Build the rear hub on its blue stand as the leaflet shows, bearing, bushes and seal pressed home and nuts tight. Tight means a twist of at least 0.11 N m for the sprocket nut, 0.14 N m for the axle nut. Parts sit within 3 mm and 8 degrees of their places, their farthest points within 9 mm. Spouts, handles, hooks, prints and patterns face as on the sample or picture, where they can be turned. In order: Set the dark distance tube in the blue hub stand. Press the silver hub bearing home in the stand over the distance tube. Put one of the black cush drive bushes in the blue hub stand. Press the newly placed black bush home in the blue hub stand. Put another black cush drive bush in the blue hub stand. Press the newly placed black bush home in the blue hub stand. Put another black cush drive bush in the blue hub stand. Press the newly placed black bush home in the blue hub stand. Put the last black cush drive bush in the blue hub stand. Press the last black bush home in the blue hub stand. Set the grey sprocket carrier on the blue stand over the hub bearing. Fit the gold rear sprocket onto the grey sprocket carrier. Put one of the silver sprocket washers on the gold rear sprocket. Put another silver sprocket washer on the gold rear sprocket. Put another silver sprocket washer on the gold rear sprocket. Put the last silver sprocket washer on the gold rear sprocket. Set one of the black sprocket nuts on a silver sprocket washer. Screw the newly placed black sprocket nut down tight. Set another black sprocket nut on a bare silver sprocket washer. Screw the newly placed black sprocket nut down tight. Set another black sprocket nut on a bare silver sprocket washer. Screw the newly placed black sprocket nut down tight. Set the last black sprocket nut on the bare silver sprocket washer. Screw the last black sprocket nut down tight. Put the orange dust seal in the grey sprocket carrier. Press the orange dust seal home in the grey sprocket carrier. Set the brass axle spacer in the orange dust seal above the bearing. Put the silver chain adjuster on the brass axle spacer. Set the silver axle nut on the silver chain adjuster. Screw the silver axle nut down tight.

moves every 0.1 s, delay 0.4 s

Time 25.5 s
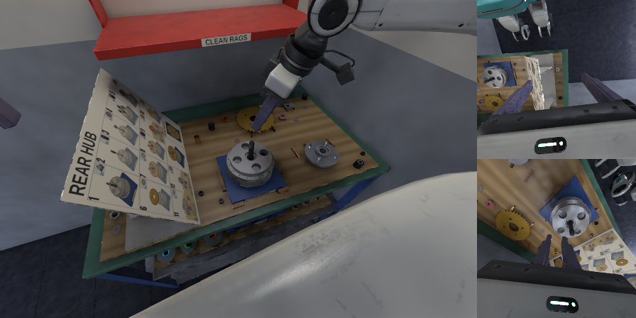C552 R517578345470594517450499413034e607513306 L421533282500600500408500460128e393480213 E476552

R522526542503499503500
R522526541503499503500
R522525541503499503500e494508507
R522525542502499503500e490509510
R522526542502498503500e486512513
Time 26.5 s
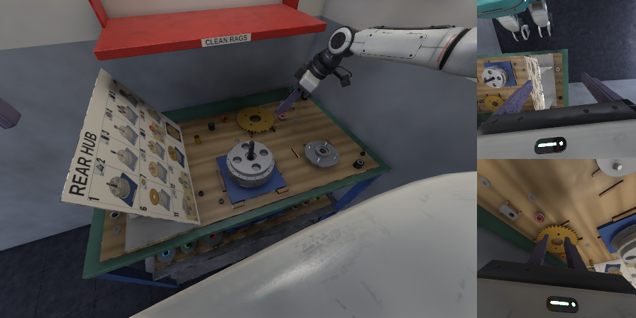C552 R543604393457588520456499410040e603528312 L421533282500600500408500460128e393480213 E476552

R501518503
R500511501
R500505500
hold
hold
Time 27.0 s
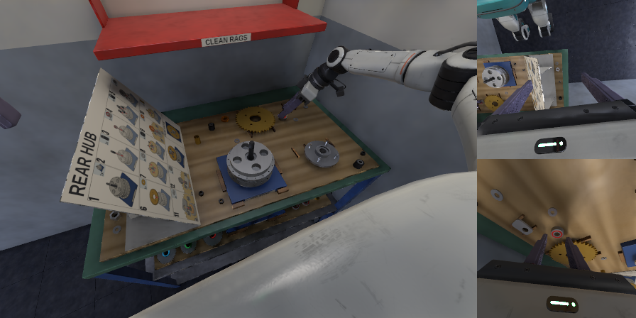C552 R548617402455587522456500410047e596537317 L421533282500600500408500460128e393480213 E476552

hold
hold
R500500500500500500460
R500500500500500500460
R500500500500500500460
hold
R499500500500500500463
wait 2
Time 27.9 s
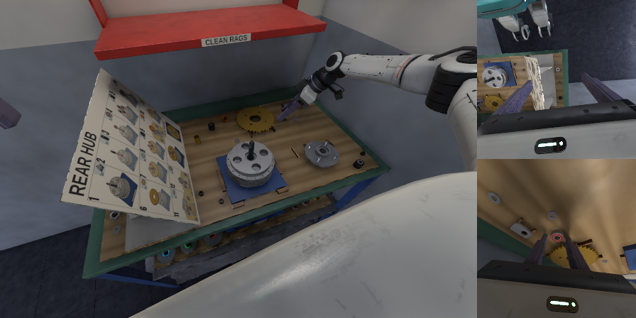C552 R548618402455587522456500410046e596537317 L421533282500600500408500460128e393480213 E476552

R500500500
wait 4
R500494500
R500485499
R499473496
R496464491e512480492
R491462480e518478488
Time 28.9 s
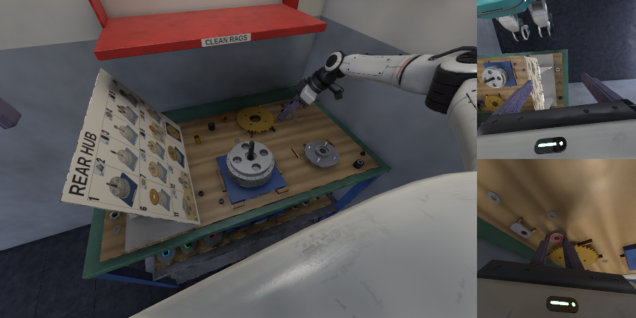C552 R547618401455587522456500410032e596537317 L421533282500600500408500460128e393480213 E476552

R486465469499499500500e523482482
R482470461499496501500e523488481
R480474458499493501500e519491483
R478478457499489500500
R476481456499484500500
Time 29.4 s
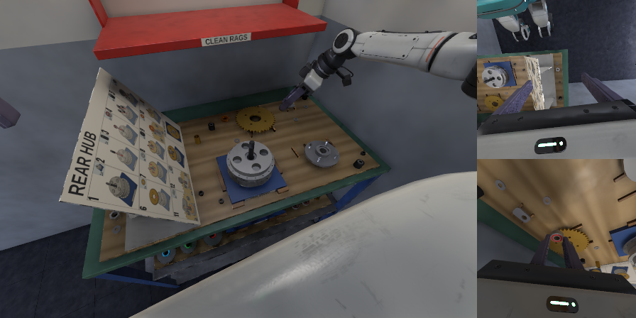C552 R544601395456587522456501410032e602529313 L421532282500600500408500460128e393480213 E476552

R475483456500481500500
R475484455500480501500
R474484455499479501500
R475484455499479500500e496494503
R475485455499479500500e494491504
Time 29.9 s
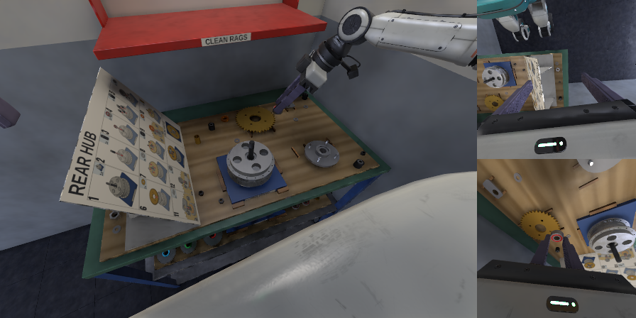C552 R532588372452587513475500403032e612525305 L421532282500600500408500460128e393480213 E476552

R475485455499479500500e492492506
R476486457499480500500e489492508
R478488461500482500500e490492507
R483497469500486501500e491495506
R488506479499490501500
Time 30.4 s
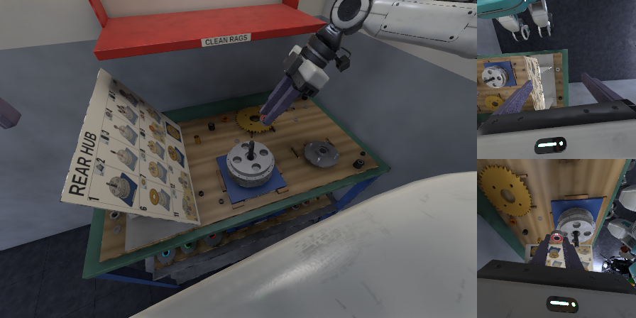C552 R518580347451587493514500401032e611522305 L421533282500600500408500460128e393480213 E476552

R494510489499495501500
R498510497
R500505500500500500500
hold
hold
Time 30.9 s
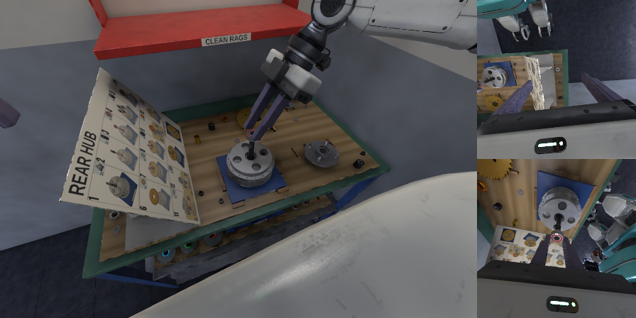C552 R509578330454587480540500409032e606519308 L421532282500600500408500460128e393480213 E476552

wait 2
R501503501
R501505502
R501508501
R501512500
R500519500
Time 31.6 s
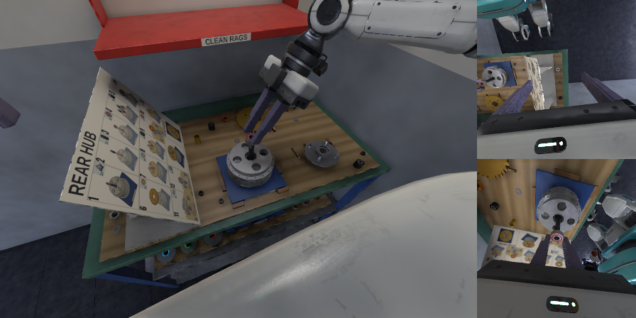C552 R509580329454587479541500409032e606520309 L421532282500600500408500460128e393480213 E476552

R500525500
R500525500
R500522500
R500516500
R500511500
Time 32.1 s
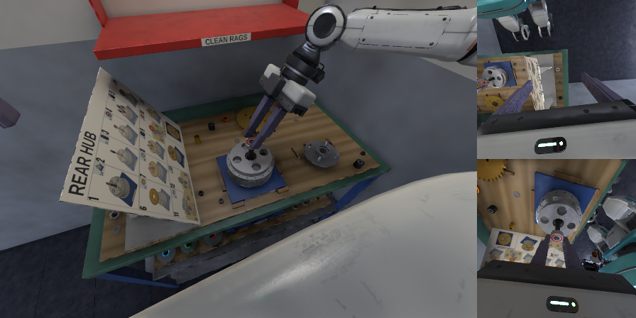C552 R509587330454586479541500409032e606523309 L421532282500600500408500460128e393480213 E476552

R500510500e499500501
R500511500e499500501
R501513500e499501501
R501515500500500499500
R501516500
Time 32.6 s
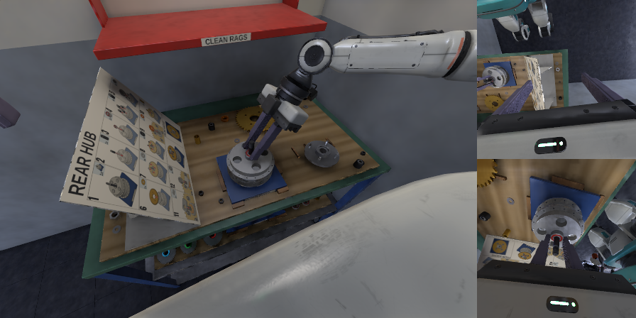C552 R509597330454586479541500409032e606526310 L421532282500600500408500460128e393480213 E476552

hold
hold
R500511500
R500507500
R500504500
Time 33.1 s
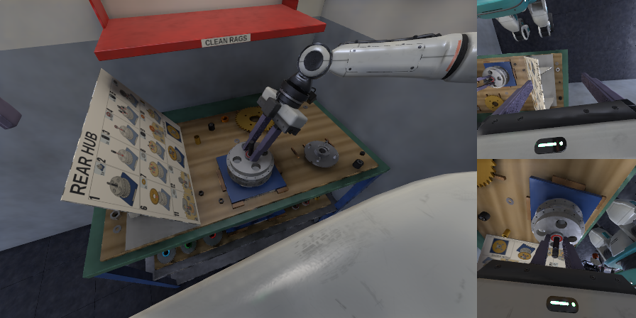C552 R509598330453586479541501409032e606526311 L421533282500600500408500460128e393480214 E476552

R500501500
R500499500
hold
R500498500
hold
hold
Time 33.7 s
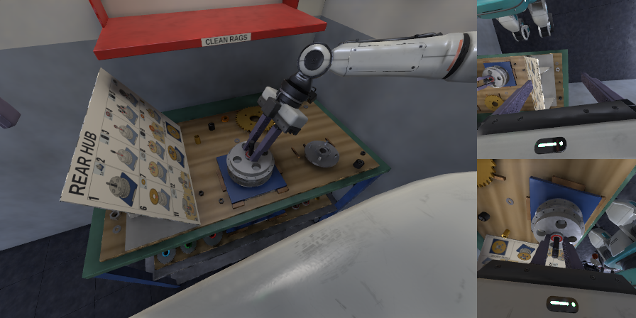C552 R509598330454586480541500409032e606525310 L421533282500600500408500460128e393480213 E476552

R500498500500500500510
R500498500500500500507
hold
hold
hold
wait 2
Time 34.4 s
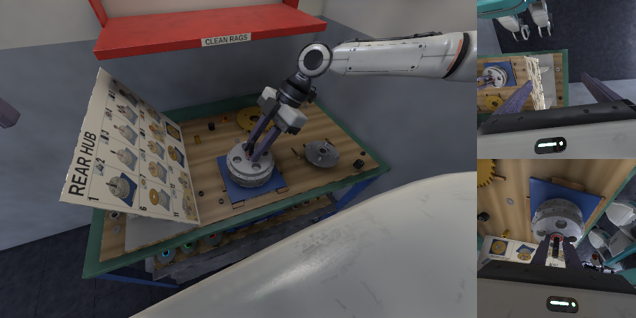C552 R509597330454586480541501409041e606525310 L421532282500600500408500460128e393480213 E476552

hold
R500495500
R500487500
R500476500
R502467500500501499500
R510465501500504498500
R521469501501507497500
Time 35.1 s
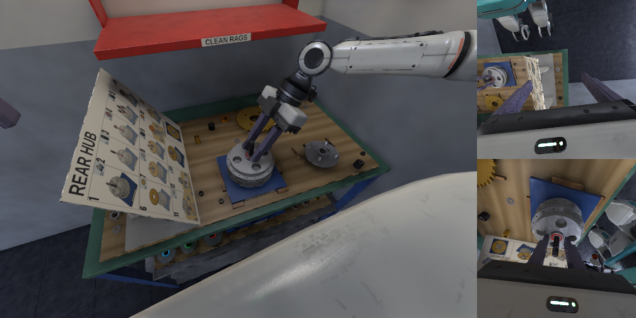C552 R509595330454586480541500409039e606525310 L421533282500600500408500460128e393480213 E476552

R534481503502510495500e522499479
R544494504502514494500e527506473
R548502504501516493500
R549506504501516492500
R548510504501515492500
